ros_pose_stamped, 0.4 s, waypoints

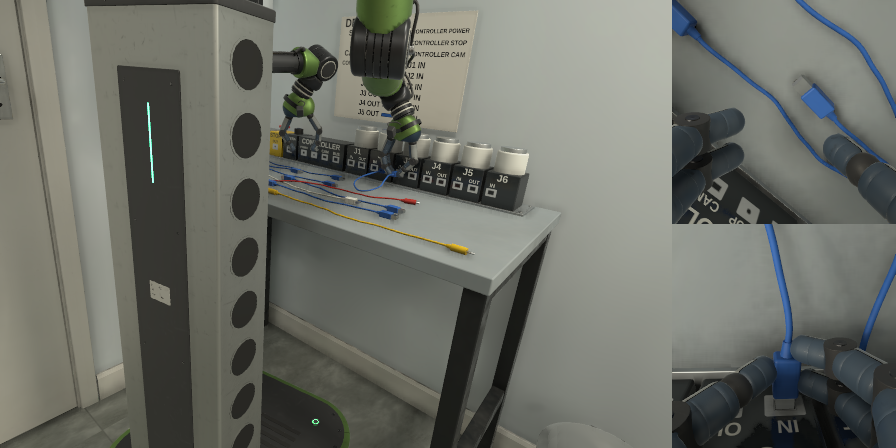R 480 -149 869, 5 10 -99, 4 99 10, 9, tips 0 -13 144, 12 13 146, -12 14 147. L 444 134 903, 19 -6 -98, -49 86 -15, 46, tips 0 32 145, 12 -31 147, -12 -31 147. Base. Camera -561 -492 1062, 85 42 -32, 46 -88 8
right_pose: {position: {x: 0.4800, y: -0.1485, z: 0.8694}, orientation: {x: 0.023, y: 0.998, z: 0.049, w: 0.024}}
right_gripper: {position: 0.0089}
right_thumb: {thumb_x: 0.0000, thumb_y: -0.0126, thumb_z: 0.1442}
right_index: {index_x: 0.0115, index_y: 0.0126, index_z: 0.1461}
right_middle: {middle_x: -0.0115, middle_y: 0.0142, middle_z: 0.1467}
left_pose: {position: {x: 0.4437, y: 0.1344, z: 0.9033}, orientation: {x: -0.258, y: 0.961, z: -0.056, w: 0.084}}
left_gripper: {position: 0.0465}
left_thumb: {thumb_x: 0.0000, thumb_y: 0.0323, thumb_z: 0.1454}
left_index: {index_x: 0.0115, index_y: -0.0313, index_z: 0.1465}
left_middle: {middle_x: -0.0115, middle_y: -0.0312, middle_z: 0.1467}
base: {forward: 0.0000, left: 0.0000, turn_left: 0.000}

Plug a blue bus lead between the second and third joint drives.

right_pose: {position: {x: 0.4847, y: -0.1490, z: 0.8697}, orientation: {x: 0.023, y: 0.998, z: 0.049, w: 0.026}}
right_gripper: {position: 0.0000}
right_thumb: {thumb_x: 0.0000, thumb_y: 0.0014, thumb_z: 0.1382}
right_index: {index_x: 0.0115, index_y: 0.0016, index_z: 0.1421}
right_middle: {middle_x: -0.0115, middle_y: 0.0012, middle_z: 0.1417}
left_pose: {position: {x: 0.4442, y: 0.1349, z: 0.9030}, orientation: {x: -0.258, y: 0.961, z: -0.056, w: 0.084}}
left_gripper: {position: 0.0467}
left_thumb: {thumb_x: 0.0000, thumb_y: 0.0329, thumb_z: 0.1452}
left_index: {index_x: 0.0115, index_y: -0.0318, index_z: 0.1463}
left_middle: {middle_x: -0.0115, middle_y: -0.0309, middle_z: 0.1462}
base: {forward: 0.0006, left: -0.0002, turn_left: 0.000}
